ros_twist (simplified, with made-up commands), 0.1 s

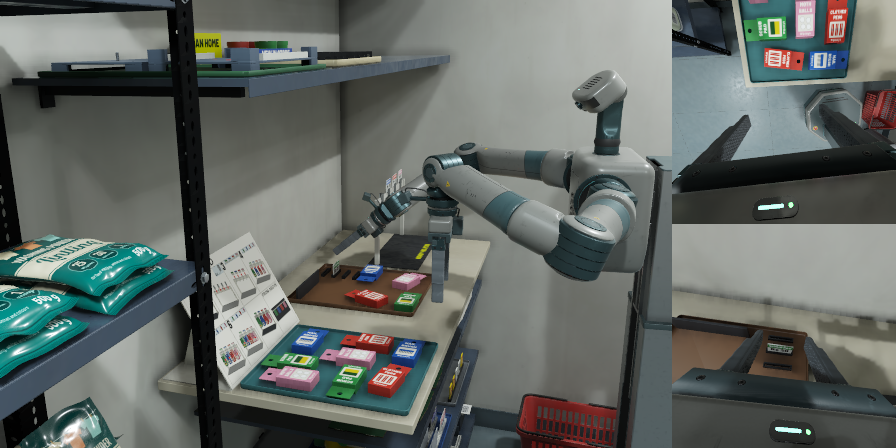R 847 -279 107, 76 -8 -64, -10 -99 0, 77. L 444 460 267, 0 0 -100, 0 -100 0, 128. Base. Camera 333 1854 788, 23 -94 -26, -97 -24 -2

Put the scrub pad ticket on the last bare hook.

right_twist: {linear: {x: -0.002, y: 0.001, z: -0.012}, angular: {x: 0.00, y: 0.00, z: 0.00}}
right_gripper: {position: 0.077}
left_twist: {linear: {x: 0.000, y: 0.000, z: 0.000}, angular: {x: 0.00, y: 0.00, z: 0.00}}
left_gripper: {position: 0.128}
cmd_vel: {linear: {x: 0.000, y: 0.000}, angular: {z: 0.00}}
